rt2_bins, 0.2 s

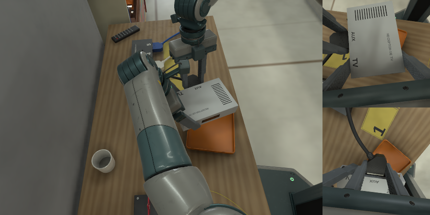R 538 -279 169, -6 12 -99, -88 -47 0, 47. L 554 -177 159, -41 -22 -88, -46 89 0, 121. Camera 552 171 712, 13 -53 -84, -99 -12 -7

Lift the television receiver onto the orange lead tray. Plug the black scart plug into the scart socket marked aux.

0 128 129 128 130 128 128 181 128 127 128 127 127 130 34
